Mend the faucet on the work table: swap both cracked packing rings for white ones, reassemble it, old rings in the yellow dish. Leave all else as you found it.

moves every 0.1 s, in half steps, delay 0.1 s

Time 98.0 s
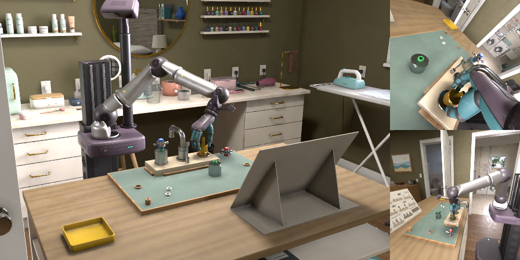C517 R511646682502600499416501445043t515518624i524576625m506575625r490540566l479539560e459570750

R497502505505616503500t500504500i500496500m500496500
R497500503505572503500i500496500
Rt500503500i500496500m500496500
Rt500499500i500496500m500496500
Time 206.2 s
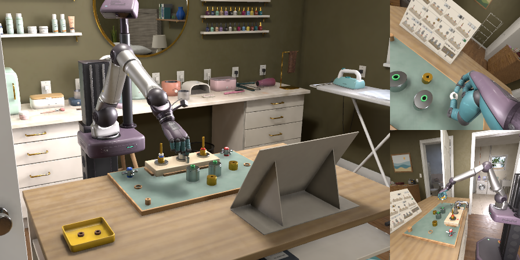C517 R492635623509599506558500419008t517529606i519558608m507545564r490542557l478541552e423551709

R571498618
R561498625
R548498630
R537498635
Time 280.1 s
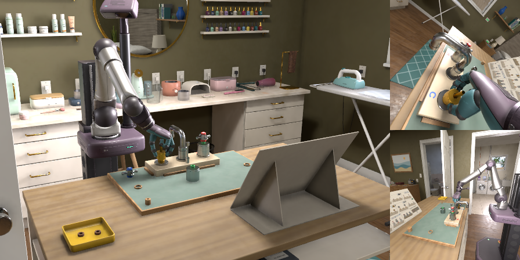C517 R468646658499600500595501532030t513523624i524568625m506568625r490543556l478542551e404546709

R497498503500632498500t504522495i498490498
R497500503500608498500
R497500503500586498500
R497500503500576500500
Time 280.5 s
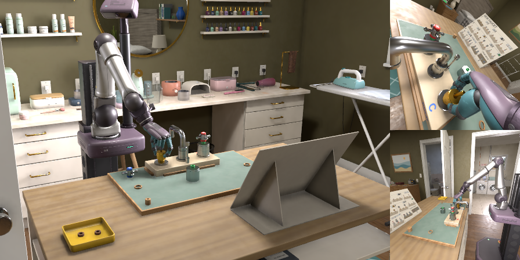C517 R468646658500600500590501456029t513524624i523568625m506568625r490543556l478542551e402542724

R499500504500570500500
R499500504498566500500
R499500504498564500500t504520494i498488497m500489496
R501500504498562500500
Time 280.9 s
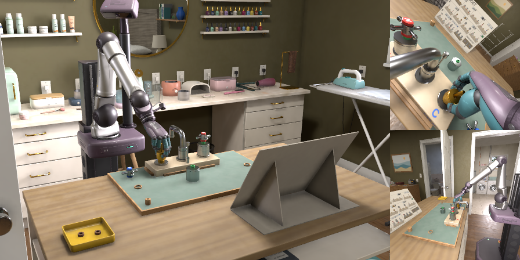C517 R467646658500600501568501427029t514524624i523569625m506568625r490543556l478542551e403541731

R501500504500562500500e543504541
R499500504500568500500
R499500502498580500500
R499500502498592500500
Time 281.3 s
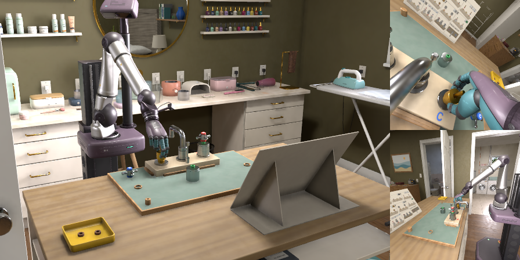C517 R467646658501600501540501409029t514524624i523569625m506568625r490543556l478542551e408541736

R500500502499608502500
R500500502499626502500
R500498502499640502500
R500498502499648502500
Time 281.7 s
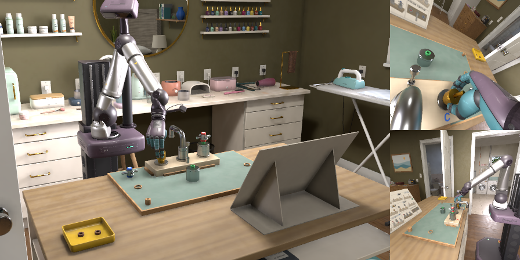C517 R467646658501600501495501400029t515524624i523569625m507568625r490543556l478542551e421544743

R501498504499652502500
R501500504499654502500
R503500503500654502500
R502500501500654502500t503520495i499489497m500491497
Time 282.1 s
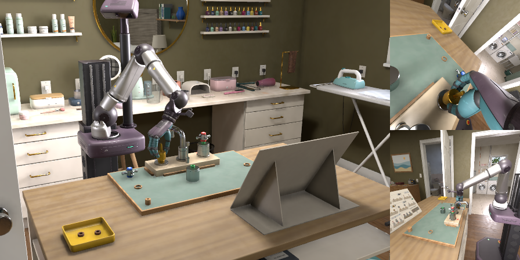C517 R467646658501600499420500440029t514524624i523568625m507567625r490543556l478542551e442555746

R502500501502654500500t501510498i500495499m500496499
R502500501502654500500t500499500i500501500m499500500
R500500502502626500500t501497500i500502500m500502500
Rt501495500i499504500m500504500
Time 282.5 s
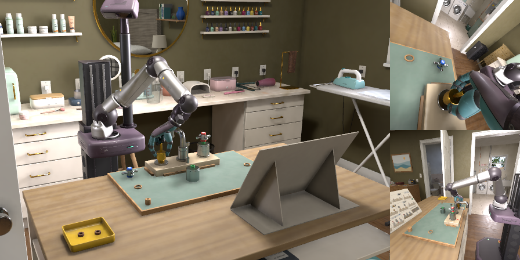C517 R467646658501600499400501505031t513523624i523569625m506569625r490543556l478542551e457568736

R500500502502510501500t502493500i500508500m501508500r500498502l500499502
R499498502502442500500t501495500m500508500r500499504l501497503
R499498502502390500500i501504500m500505500r500498507l500498505
R496496501500360500500m500501500l500499503
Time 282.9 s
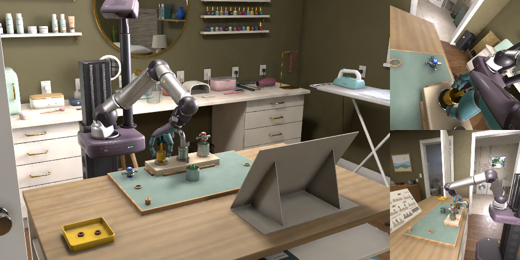C517 R468647658500600500402501522047t515516624i523577626m507578625r490542559l479539554e459571731

R498498500500348502500m500499500r500500504l500500502
R498498500499342502500r500500502l501500502
R499498502499342502500t500501500r500500502
R499498502498340500500l500500502
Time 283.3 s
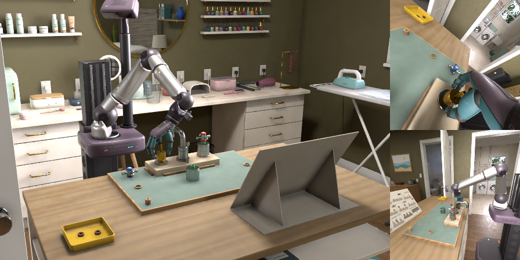C517 R467646658501600500414501449047t515515624i524578626m507577625r490541564l479539557e449560743

R501500504498340500500r500500502l500500502
R501500504500340500500r500499501
R501500506498354500500r500499501
R499500504498374499500
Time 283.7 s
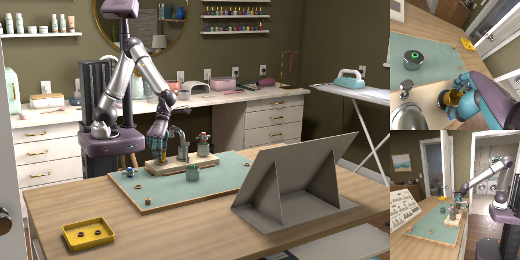C517 R467646658500600501479501402046t515516624i524578626m507577625r490541566l479539559e429548745

R499498504498394499500
R499498502498408499500
R498496500498420499500
R496496499498428499500
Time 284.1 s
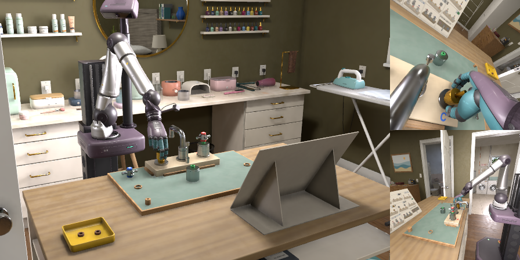C517 R468647659499600501535501406046t515516624i524578626m507577625r490540566l479539559e413542739

R496494499498434499500
R496496499498436499500
R498496499498436499500
R498496499500432498500
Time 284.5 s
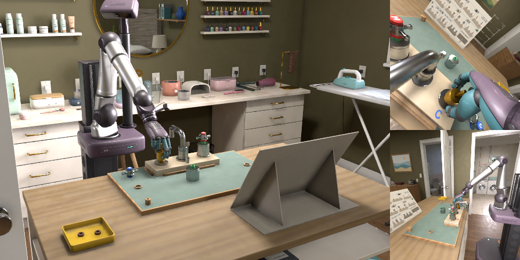C517 R467647659499600501564501423046t515516624i524578626m507577625r490540566l479539559e405541733

R500496498500428498500
R500496498500422498500
R500496498500416498500
R500496500500396498500
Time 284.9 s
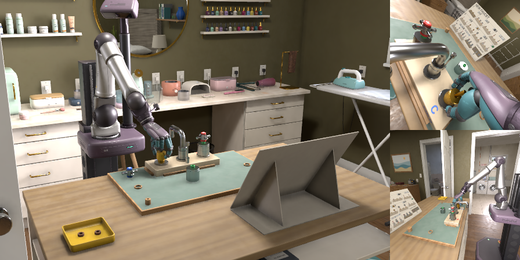C517 R467647659499600501588501452046t515516624i524578626m507577625r490540566l479539559e401541727

R500496500500376498500
R500496500499358496500
R498498499499348496500
R496498499501344498500e533552380
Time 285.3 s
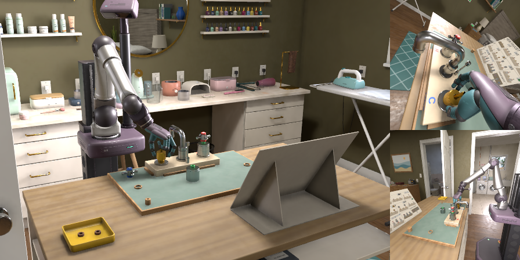C517 R468646659499600500599501512046t515516624i524578626m507577625r490540566l479539559e402544715

R494500500500342500500
R494500500500342500500
R494502501500342502500t500504500i500495500m500495500
R496502499500342502500t500505500
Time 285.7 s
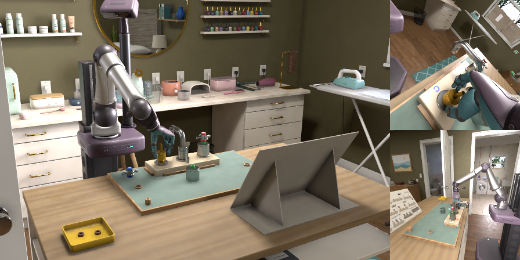C517 R468646659501600499559500581046t515516624i524577626m507577625r490540566l479539559e407552698

R496500499500348502500i500494500m500495500
R498500499500384502500t500504500i500494500m500495500
R498498500500428502500t500498500i500494500m500495500
Rt500498500i500494500m500495500
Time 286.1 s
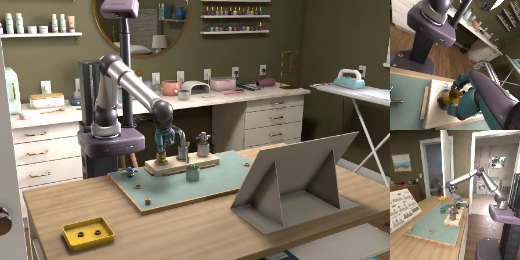C517 R468646658501600500490500600034t515521624i524570626m507570626r490540566l479539559e415560688

Rt500503499i500498499m500498499
R498500499t501513498i499494498m500496498r500500498l500500499
Rt501520496i499491497m499492497r500500497l501500497
R498500499498504500500t501521495i498489497m499490496
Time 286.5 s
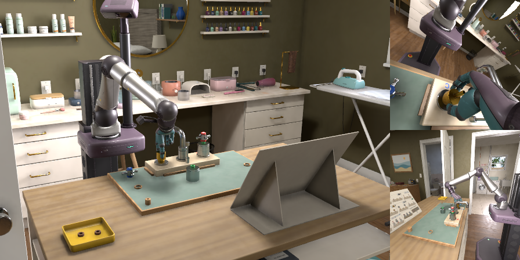C517 R468646659500600500481500598033t515521624i524569625m506569625r490540566l479539559e417562687

R496500501498540500500t501520495i498488497m500489496r500500497l501501497e490488511
R496500501500586500500i498487497r500500497l501500497
R498498500500624500500l500500498
R498498500500646500500t503520495r500500497l500500498
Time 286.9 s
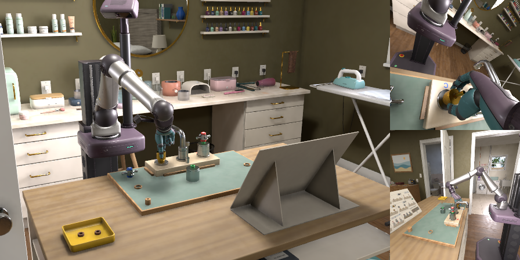C517 R468646658500600500504500600030t514523624i524568625m506568625r490540561l479539555e415561688

R498498500500654500500
R498498500500658498500r500501497l500501498
R498500500501660498500
R496500501501660498500
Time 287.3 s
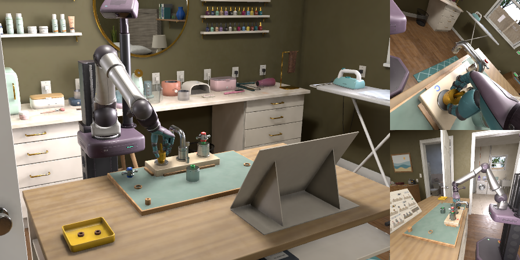C517 R468646658499600500573501569030t514522624i524567625m507568625r491540558l479540553e407552697

R496500501500660498500t504521495i498489497m499490497r499501499l500501499
R496500501500658500500
R496498501500640498500
R496500501500618498500t505522495r500501499l500501499
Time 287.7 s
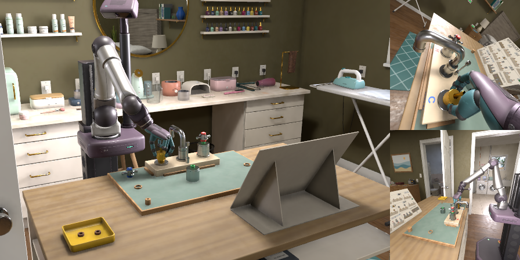C517 R468647658499600500600501494030t513522624i524567625m506567625r490541557l478541552e402544714

R497500503500598498500
R497500503498586500500
R497500505498578500500
R499500504498570500500
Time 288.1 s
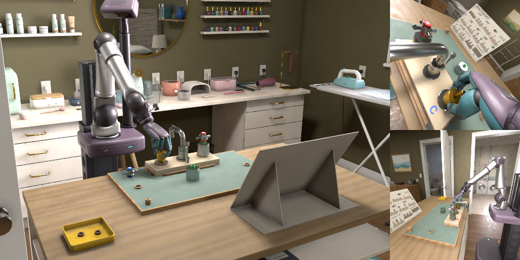C517 R467647658500600501586501448030t514523624i524568626m506568625r490542556l478542551e401541726

R499500504500564498500
R499500504500562498500
R499500504500562498500
R499500504498566500500
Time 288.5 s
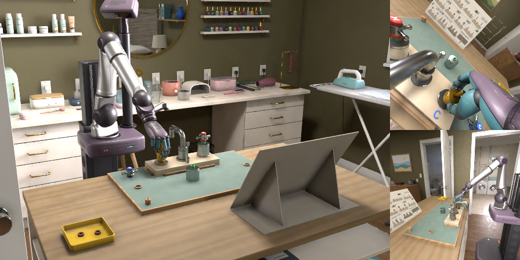C517 R467646658500600501562501422030t515523624i524568626m506568625r490542556l478542551e404541732

R499500504499574502500e561510546
R500500502499582502500
R500500502499592502500
R500500502498612500500
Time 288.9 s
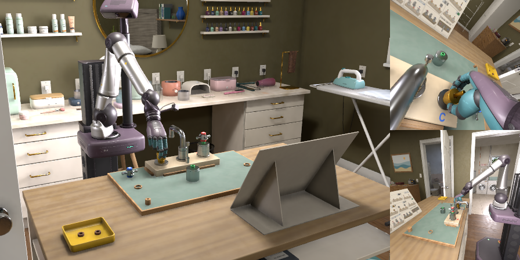C517 R467647658500600501530501405030t514524624i524568626m506568625r490542556l478542551e411542738

R500500502499632502500
R500498502497646503500
R500500502499654502500
R501500504499658502500
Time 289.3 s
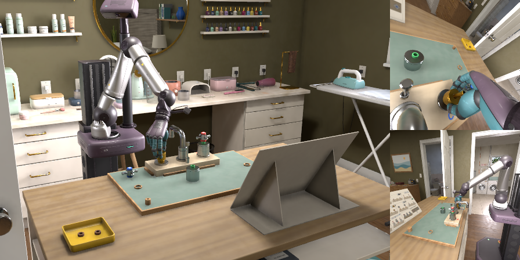C517 R467646658501600501460501408030t514523624i524568626m506568625r490542556l478542551e427547744

R501500504500658502500
R501500504500658502500
R500500502500658502500t503514497i499492498m500494498
R500500502500658502500t501503500i500498500m500498500
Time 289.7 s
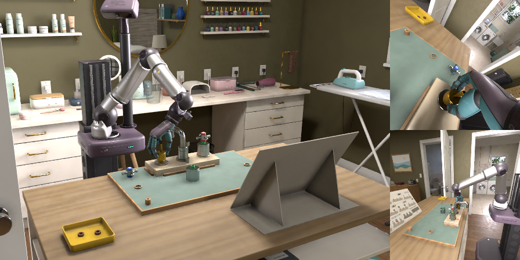C517 R467647658501600500406501466030t514523624i524568626m506568625r490542556l478542551e448559742

R500500502502644501500t500498500i500502500m500501500
R500500502502602501500t501496500i500504500m500503500
R500500502502542500500t501494500i500508500m500507500r500500501l500500501
R500498502502468500500t501494500i499509500m500509500r500500503l500498504
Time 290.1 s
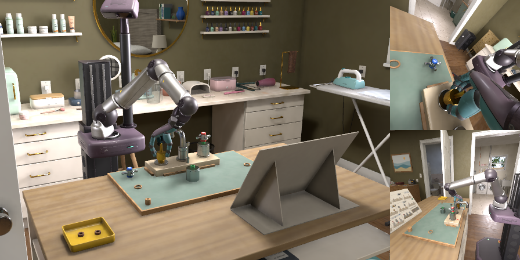C517 R467647658500600499406500534036t514520625i524571626m506571626r490542556l478542551e459570730

R499498502502408500500t501497500i500506500r500499503l500499503
R499498502500370500500i500502500m501503500r500498507l501498505
R499498502500352500500m501500500l500500503
R499498502498344500500l500500503
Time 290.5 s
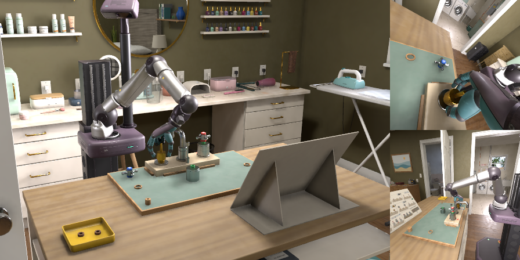C517 R467647658501600500400501494048t515516625i524578626m506579626r490540562l478540556e456567734

R499498502499342502500r500500502l500500502
R499498502499340502500r500500502
R500500502499340502500
R501500504500340500500l501500501
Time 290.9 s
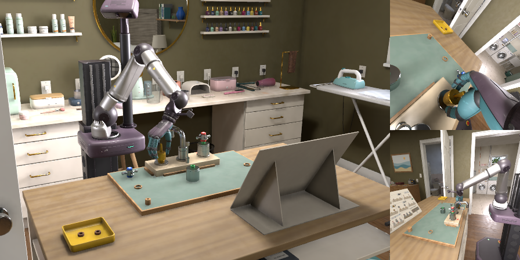C517 R467646658500600500435500424047t515516625i524578626m507578626r490540565l478540558e441554745

R501500504500346500500
R499500504498364499500l500499501
R499500504498384499500l500499501
R499498504498402499500
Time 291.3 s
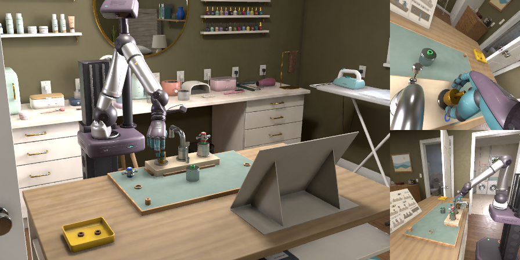C517 R467647658500600501506501400047t515516625i524578626m507578626r490540566l478539559e420544742

R499496502498414499500
R496496501498424499500
R496494499498432499500
R496496499498436499500
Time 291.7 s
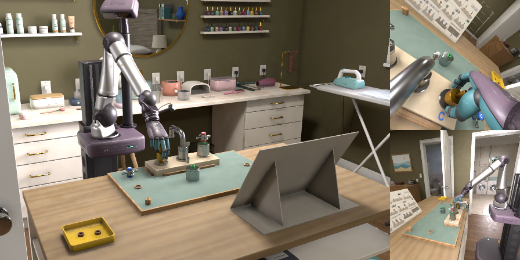C517 R468647659499600501549501413047t515516625i524578626m507578626r490540566l478539560e409541736

R498496499498438499500
R498496499500436498500
R498496499500430498500
R498496499500424498500
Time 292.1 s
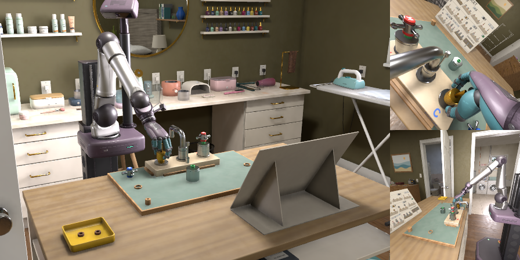C517 R467647659499600501574501433047t515516625i524578626m507578626r490540566l478539560e403541730

R500496498499420496500
R501496498499406496500
R500496500500384498500
R500496500500364498500
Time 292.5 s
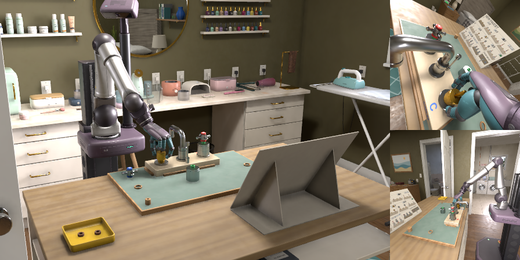C517 R467647659499600500593501463047t515516625i524578626m507578626r490540566l478539560e400542723

R498498499500350498500
R496498499500344498500
R494500500500342498500e536560381
R494500500500342500500
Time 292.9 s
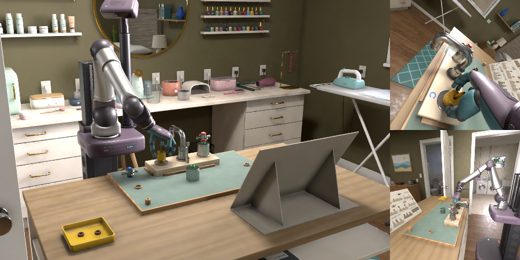C517 R468647658500600499590500544047t515516625i524578626m507578626r490540566l478539560e402547707

R494500500500344502500
R496500499500344502500t500505500i500494500m500494500
R496500499500344502500
R498500500500366502500t500505500i500494500m500494500
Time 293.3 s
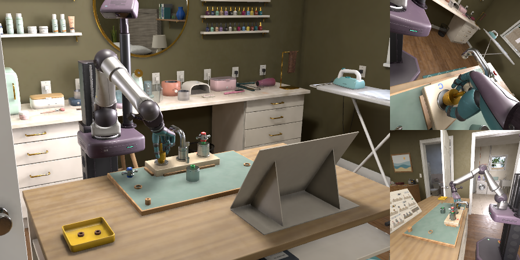C517 R468646658501600499530500595042t515518625i524575626m507575626r490540566l478539560e408556692

R498500500500410502500t500505500i500493500m500494500
Ri500493500m500494500
Rt499500500i500496500m500494500
Rt500504499i499496499m500498499
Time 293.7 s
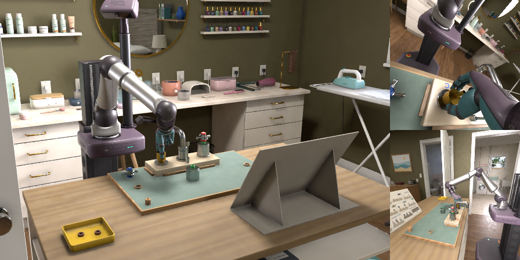C517 R468647659501600500484500599033t515521625i524569626m507569626r490540566l478539560e415562686

Rt500513497i499492498m500495498r500501498l500500498
R498500499t501522495i499489497m499492496r500500497l501500497
R498500499500524500500t502523494i499487496m499490496
R498500500500566500500t502523494i498486496m499489496r500500497l501501497
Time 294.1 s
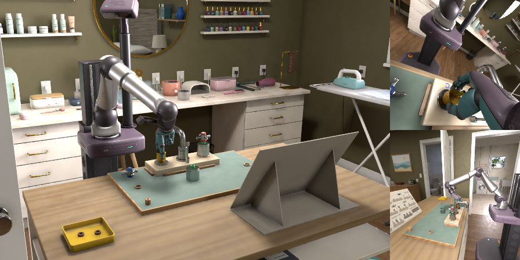C517 R468647658500600500482500598030t515523624i524569626m506568625r490540564l479539557e415563686

R498500500500610500500r500500497e457462534
R498498500500638500500l501500498
R498498500500652500500r500500497l500500498
R498498500500658500500
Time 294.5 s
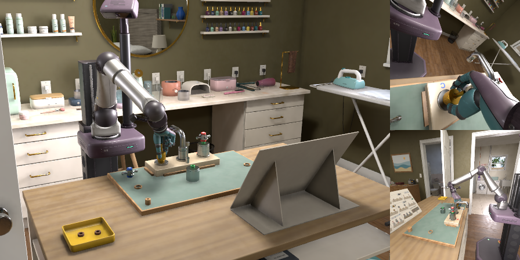C517 R468647658500600500533500595030t514523624i524568626m506567625r490540561l479540555e411558689

R498498500500660500500r500501497l500500498
R496498501500660498500
R496500501500658498500t504523494r500501498l500501498
R496500501500658498500
